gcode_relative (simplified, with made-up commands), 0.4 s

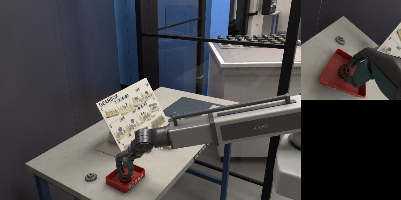R 679 282 35, 0 0 -100, 99 -17 0, 26, tips 16 26 122, 24 67 123, 6 68 123, -8 29 65, -17 31 56. Base. Camera 22 999 778, 53 -75 -39, -82 -57 -3

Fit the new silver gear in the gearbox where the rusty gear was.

G91 G1 X25.5 Y13.3 Z51.0 A0.0 B0.0 C0.0 S27.5
M100 (thumb) -1.1 -0.1 -0.1
M100 (index) 0.0 1.5 0.0
M100 (ring) -0.9 0.9 8.5
M100 (little) -1.1 0.6 9.8
